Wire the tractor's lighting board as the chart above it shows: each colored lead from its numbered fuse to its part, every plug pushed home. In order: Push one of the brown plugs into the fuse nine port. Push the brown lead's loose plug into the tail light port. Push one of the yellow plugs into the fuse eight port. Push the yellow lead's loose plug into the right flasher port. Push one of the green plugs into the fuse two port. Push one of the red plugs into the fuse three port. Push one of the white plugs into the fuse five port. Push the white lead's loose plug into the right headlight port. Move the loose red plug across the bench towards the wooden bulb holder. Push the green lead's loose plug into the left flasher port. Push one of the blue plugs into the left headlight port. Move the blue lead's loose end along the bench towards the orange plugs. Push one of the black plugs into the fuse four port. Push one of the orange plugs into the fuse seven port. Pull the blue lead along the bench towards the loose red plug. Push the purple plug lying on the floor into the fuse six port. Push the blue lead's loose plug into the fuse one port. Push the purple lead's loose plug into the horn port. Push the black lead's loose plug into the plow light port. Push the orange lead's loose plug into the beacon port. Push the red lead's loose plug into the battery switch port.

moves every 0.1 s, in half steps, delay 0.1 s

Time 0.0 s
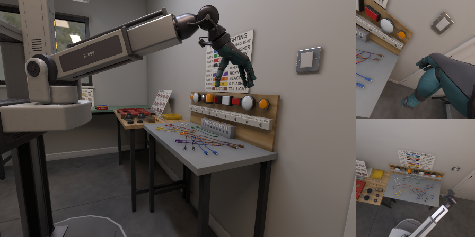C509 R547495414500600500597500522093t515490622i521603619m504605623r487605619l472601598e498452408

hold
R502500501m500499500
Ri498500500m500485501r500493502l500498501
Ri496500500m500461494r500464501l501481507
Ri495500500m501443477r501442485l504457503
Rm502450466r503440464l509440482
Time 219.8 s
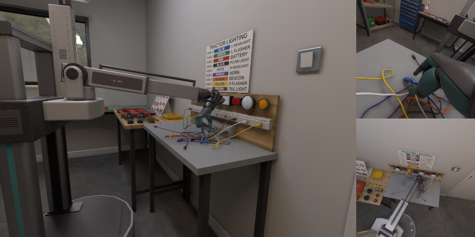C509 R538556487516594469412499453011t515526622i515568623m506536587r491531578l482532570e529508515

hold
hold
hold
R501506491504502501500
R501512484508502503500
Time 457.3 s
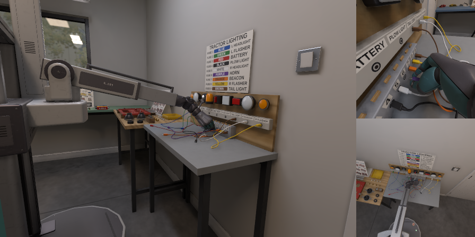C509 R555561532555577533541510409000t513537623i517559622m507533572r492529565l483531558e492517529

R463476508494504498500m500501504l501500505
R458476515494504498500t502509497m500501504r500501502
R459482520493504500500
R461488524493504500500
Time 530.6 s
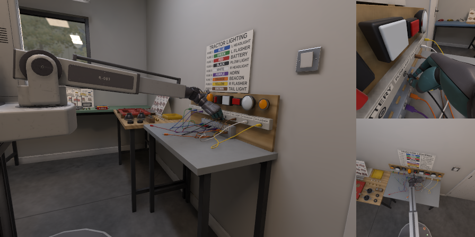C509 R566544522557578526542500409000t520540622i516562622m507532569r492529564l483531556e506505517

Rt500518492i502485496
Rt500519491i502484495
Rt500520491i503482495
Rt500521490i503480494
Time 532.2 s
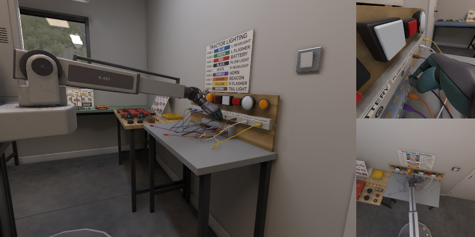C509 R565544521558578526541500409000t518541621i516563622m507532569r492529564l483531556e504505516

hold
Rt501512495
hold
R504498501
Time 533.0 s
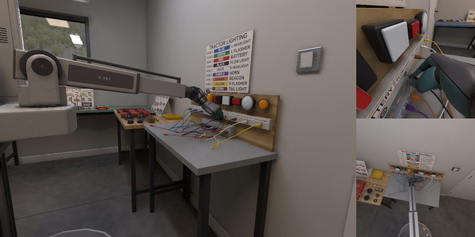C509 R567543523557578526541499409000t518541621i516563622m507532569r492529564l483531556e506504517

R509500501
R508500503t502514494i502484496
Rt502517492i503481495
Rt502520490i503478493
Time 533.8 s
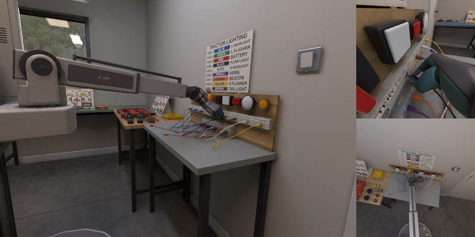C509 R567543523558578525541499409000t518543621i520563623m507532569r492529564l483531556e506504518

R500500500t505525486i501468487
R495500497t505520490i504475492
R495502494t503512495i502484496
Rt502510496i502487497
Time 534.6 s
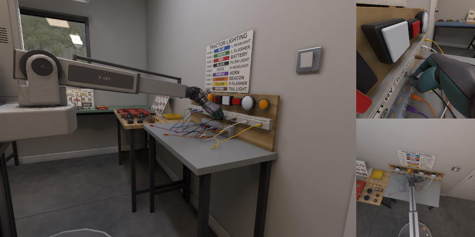C509 R567543522558578526541499409000t519541622i516562622m507532569r492529564l483531556e506504517

R508500503
R508500503t501513494i502488497
Rt502517493i503484496m500500501
Rt502519491i503480494
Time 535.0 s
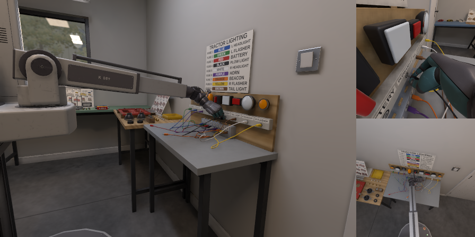C509 R568543522558578526541499409000t518541621i516563622m507532569r492529564l483531556e507504517

Rt503523488i504474491
Rt504526486i505472490
R504502501t504526486i505470489
R500502500i502470488
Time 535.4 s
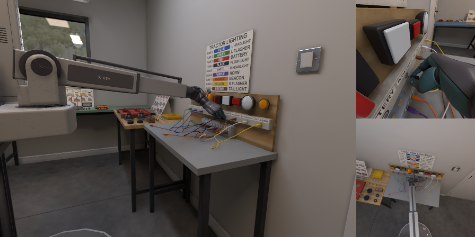C509 R568543522558578526541499409000t516542621i516563622m507532570r492529564l483531556e507504517

R497502498i505472489
R495500497t504524487i504474491m500500499
R497498498t502516493i502483495
R500496500t501512495i501487497
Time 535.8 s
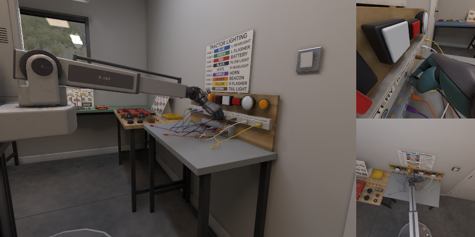C509 R567543522558578526541500409000t518542621i518563623m507532570r492529564l483531556e506504517

R504498501i499485496
R508500503i502486496
R510500502i502487497
R509500501
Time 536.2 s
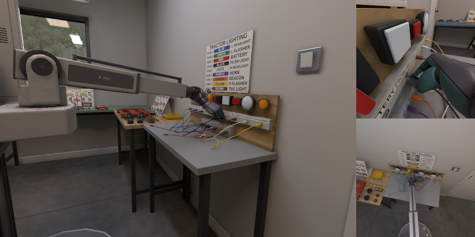C509 R568543523557578526541499409000t518541621i516563622m507532569r492529564l483531556e507504517

R509500501t503517492i503481494m500500501
Rt504521490i504477493
Rt504523488i504475491
Rt505527485i506470489
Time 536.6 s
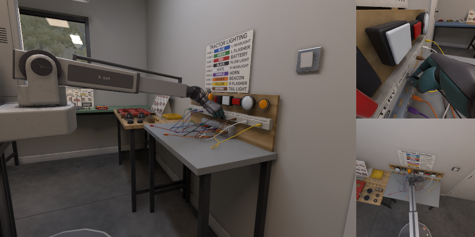C509 R568543523557578526541499409000t517542621i517563622m507532570r492529564l483531556e507504518

Rt505528484i502466486
Rt505527484i498469486
Rt504524488i503472490m500500499
R499498497t505524487
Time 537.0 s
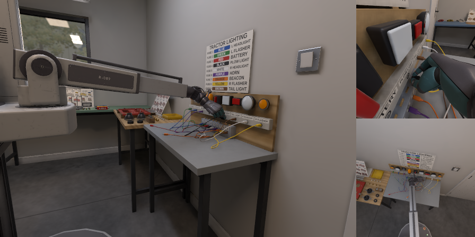C509 R569543523557578526541499409000t513543621i517563622m507533570r492529564l483531556e508504518

R495498497t506525487i504471489
R492498494t505517492i502480494
R491500496t504510497i501488497
R492500494
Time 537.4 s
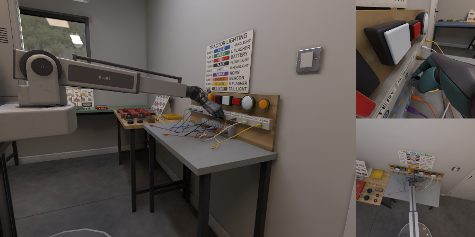C509 R568542522558578526541500409000t513542621i516563622m507533570r492529564l483531556e507504517

R493498495t503510496i501489497
hold
R498500499
Rt503515494i503484496
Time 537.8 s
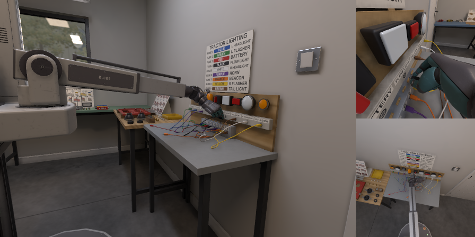C509 R566542522558578526541500409000t514541622i516563622m507533570r492529564l483531556e505503516

R501500498t503516493i503483495
R503498499
R509496501t503516493
R513496502
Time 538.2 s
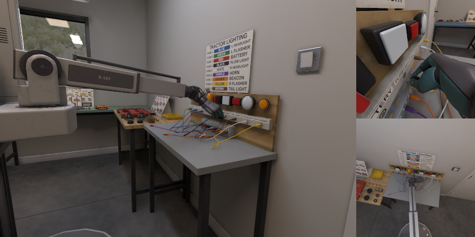C509 R566542522558578526541500409000t514541622i517562622m507533570r492529564l483531556e505503516

R515496503
R512498504
R508500503
R506500502
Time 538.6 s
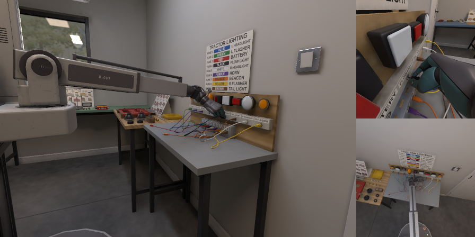C509 R569542523557578526541500409000t513541622i516563622m507533570r492529564l483531556e508503517

Rt504518492i502481495
Rt505521490i503478493
Rt506524488i504474491
Rt507526486i505473490
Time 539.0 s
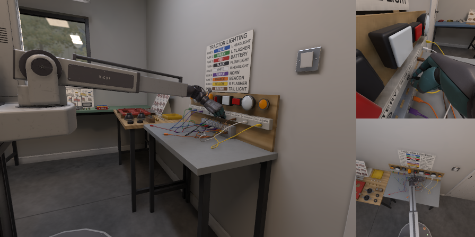C509 R569541523557578526541499409000t513541621i516562622m507533570r492529564l483531556e508503518

Rt506526486i504472489
Rt506525487i504473490
R503500502i504474491
R504496505t506524488
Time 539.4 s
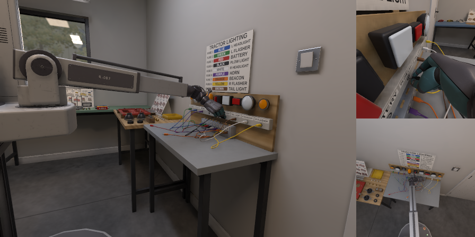C509 R569541523557578526541499409000t513541621i516562622m507533570r492529564l483531556e508503518

R503494507
R503496507t506523489i504476492
R507500507t506521490i503478492
R510504507t506520491i504479494
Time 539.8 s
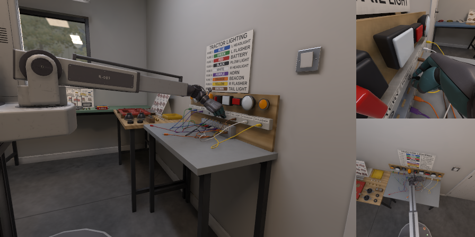C509 R569540524557578525541499409000t511541621i516562622m507533570r492529564l483531556e508502518

R513506509
R514506512t507522490i503477492
R512506514t508521491i501479493
R510506514t503493503i499502501m500502512r500502510l500501511
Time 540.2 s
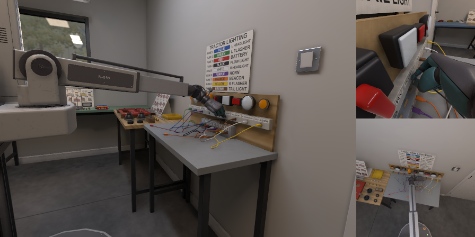C509 R571541526557578525541499409000t511546620i517554620m506533570r492529564l483531556e510502521

R510502507500500500500
R510502502
Rt504496501i500502500r499501503
Rt505496501m500501507r499501503l500501502
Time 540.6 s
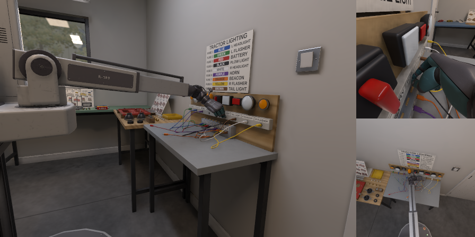C509 R571541526557578525541499409000t512542621i517555621m506534577r492531574l483531566e510502521

R503502499500500500500t505495501i499503501l500501502
Rt506496501m500502505r500500502l500501502
Rt505497501i499503501m500501503l500500502
Rt505497502m500501503r500500501l500500502
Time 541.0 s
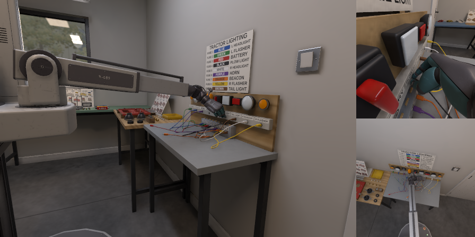C509 R570541526557578525541499409000t513539621i517556621m506536582r491531578l482532568e510502521

Rt506497502i500503501
R504502501t506493501i499507501l500500502
R498500499t507489501i499511502m500500502
R489498492t507484501i498516502
R474496482497500501500t505483500i498513501m500500503
R464498475496500499500t500490499i499504500
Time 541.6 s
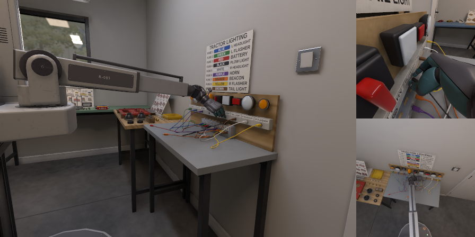C509 R569541525557578525541499409006t518530622i516566623m506536585r491532579l482532570e508502520

R467506474494500498500t496500500i500498500
R476514478492500497500t496505500
R487514484494500498500t497505500
R495508489496500499500
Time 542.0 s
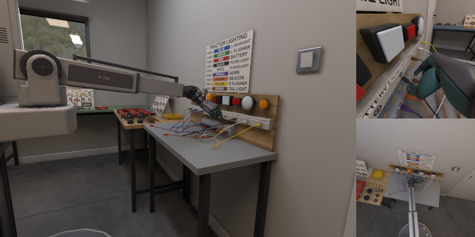C509 R562542520559578521541494409013t516525622i515569623m506536587r491532579l482532570e500504516

hold
hold
hold
R510508502499504494500
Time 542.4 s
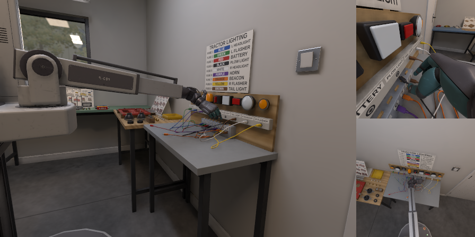C509 R562543519559578520541493409011t515526622i515569623m506536587r491532579l482532570e500505516

R523516506501508488500
R527520507502510487500
R526520508502510487500
R523518506502508487500
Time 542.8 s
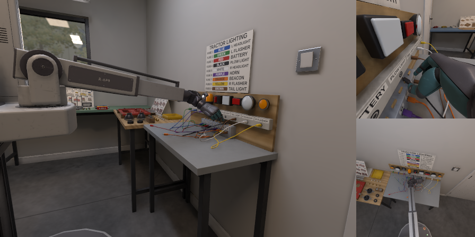C509 R567546520567573517534490407011t515526622i515569623m506536587r491532579l482532570e504511520

R518518505501506488500
R515516503500504493500
R512514504t500501500i501497500
R510512502501502498500t500504500i501494499
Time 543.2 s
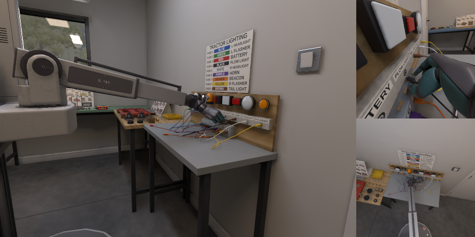C509 R570549521571569515531489406011t515526622i515568623m506536587r491532579l482532570e505516522

R507510500i501494499
Rt500504500i500497500
R501504498t499504500i500501500
R503506499t498504500
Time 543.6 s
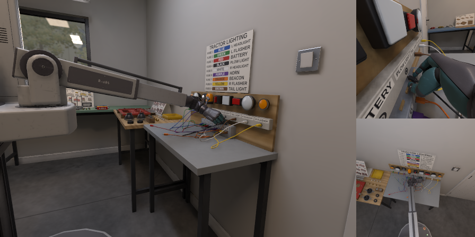C509 R571551521572568515530489405004t517530622i516563622m506536587r491532579l482532570e507518523

Rt498504500i500498500
Rt498504500i500496499
R501502498t497504500i500495499
hold
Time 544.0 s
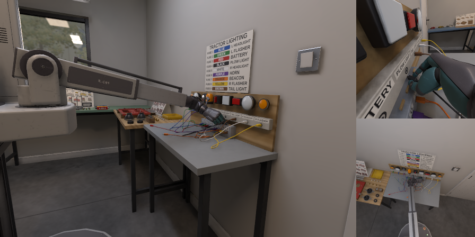C509 R571551522572568515530489405000t518535622i516561622m506536587r491532579l482532570e507518523

Rt498505498i500501500m500500499
Rt500518492i502486496m500499497r500499496l501500497
Rt502529484i505473489m500498496l502499496
Rt502522489i505476491m500498496r500499496
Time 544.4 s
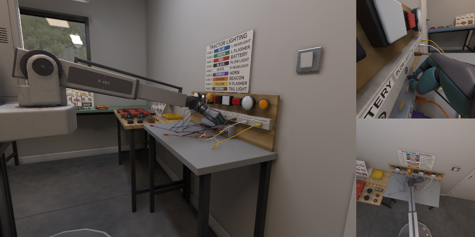C509 R571551521572568515530489405000t517539621i516561622m506536585r491531577l482532569e507518523

Rt501512495i503485496m500498496r500499496l502499496
Rt500509496i502487496m500498496r500499496l501499496
R497498498500498500500m500498496r500499496l501499496
R491496496502496501500m500499496r500499496l501499496
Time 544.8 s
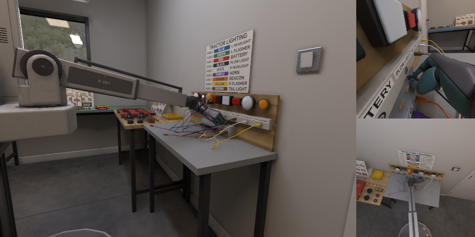C509 R571551521572568515530489405000t517539621i516561622m506533581r491530573l483530563e507518523

R481494492503496502500i502488497m500499496r500499496l501500497
R472490488505494503500t501511496i502489497m500499496r500499496
R469482488507492505500i502488497m500499496r500499496l500501499
R472474491507492505500t501513496i502485496m501499496r500499496l500501499
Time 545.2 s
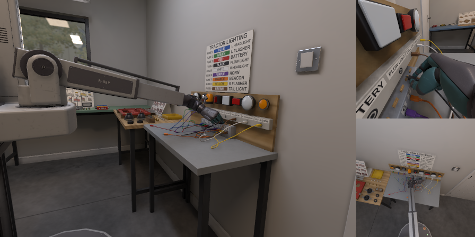C509 R565549520569569520535493407000t516538621i516561622m506532575r492528569l484530559e501515518

R484466499507490505500
R495462507507490505500t502515495i503484495m500500497r500500496l500501499
R504472508505494503500i502488497
R508484506504496501500t502514495i501490497m500501498
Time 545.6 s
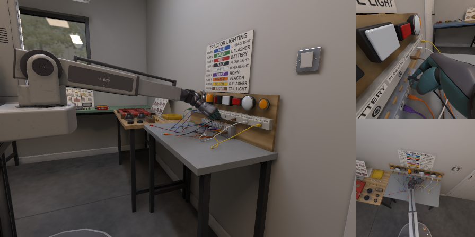C509 R563542521566570527541498409000t516538622i517560622m507531572r492528565l483531557e499507515

R506492502t502512496m500501498r500501498
R503498499502498501500t502511496i501490497r500501498
R501500498i501491498
Rt501510496i501492498
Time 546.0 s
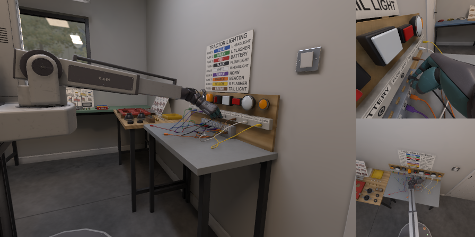C509 R564541521565570529542499409000t517538622i516560622m507532570r492529564l483531557e499506514

Ri501493498
Rt501510497
R506500499t501509497
R512498501t502512496i502488497
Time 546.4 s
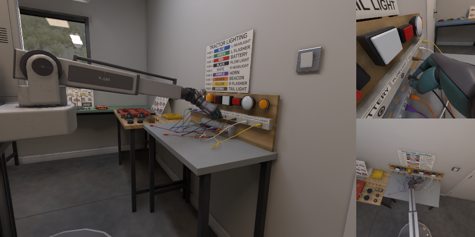C509 R564541521565570529542499409000t517539622i516561622m507532570r492529564l483531557e499506514

R516498501t502514494i502484495
R515500503t502515494
R512500504
R508500503
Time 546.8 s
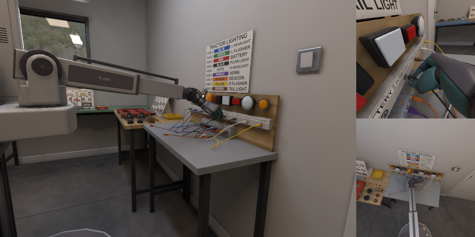C509 R567541522565570529542499409000t517539622i516561622m507532570r492529564l483531557e502506515

R506500502t502516493i503483495
Rt503517493
Rt504520491i504479493
Rt505522489i504476491
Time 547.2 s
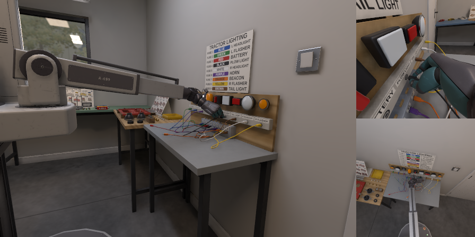C509 R567541522565570529542499409000t516539622i517561622m507532570r492529564l483531557e502506515

Rt505523489i503475491
Rt505523488i502473489
R504500501t506524487
R506500499t505523489i504477492
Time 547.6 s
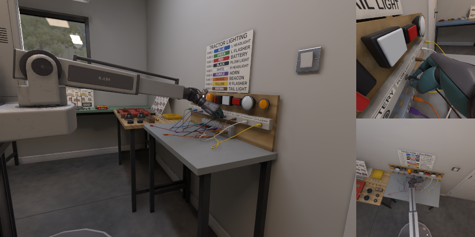C509 R567541522565570529542499409000t516539622i516560622m507532570r492529564l483531557e502506515

R509502501t505521490i504479493
R512504504i503480493
R513504509t505519491i500480493
R515504513t506518492i499481493
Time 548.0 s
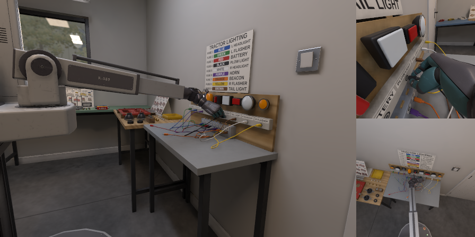C509 R568541522565570529542499409000t515540621i516561622m507532570r492529564l483531557e504506516

R514504515t508518492i503482494
R514504515t508519491i504478492
R512504511500500500500t505525487i505472489
R510504507t503527485i507466485
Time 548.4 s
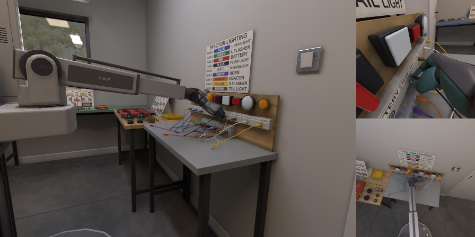C509 R569541524565570529541499409000t519541621i516562622m507532570r492529564l483531557e505506517

R512504504t503528484i507465484
R512504501
hold
Ri507467485
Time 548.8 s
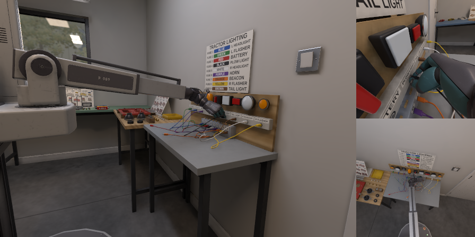C509 R570541524565570529541499409000t519541621i516561622m507532570r492529564l483531557e505506517

Rt504527485i507468486
hold
Rt503526486i506469487
R509504501t502514494i503483495r500500499
R507502500t500501500i500499500r500500501l500500501
R506502499t500499500i500501500r499500500l500500499
R504502498r500500499l500500499
